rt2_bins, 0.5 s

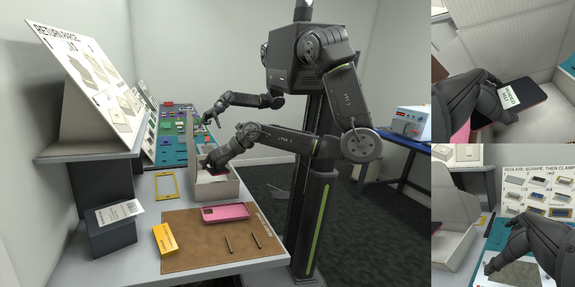R 369 -190 1009, 6 66 -74, 100 -9 0, 61, tips 13 -11 103, 13 89 104, 5 37 63, -8 34 56, -18 33 50. L 384 143 958, 14 -45 -88, -97 -26 -2, 45, tips 12 -2 104, 13 -81 106, 5 -38 53, -9 -36 47, -18 -35 43. Base. Camera 484 883 1326, -13 -93 -35, -99 13 2

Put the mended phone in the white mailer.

0 128 128 128 128 128 128 62 128 128 128 128 128 128 128 128 128 128 128 128 128 128 128 137 99 74 128 128 110 161 128 128 128 128 128 128 128 128 128 128 128 128 128 128 128 128 128 128
